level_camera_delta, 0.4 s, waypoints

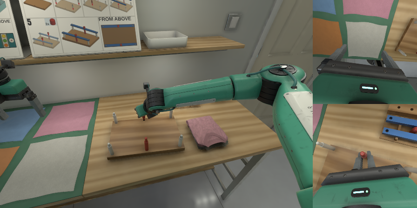R -66 457 510, -33 78 53, 85 -1 53, 15. L -455 308 336, 0 100 0, 99 0 12, 110. Base. Head -7 38. Camera 528, 0 61 79, 100 0 0

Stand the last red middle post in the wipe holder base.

R500510500500500500485 L500500500
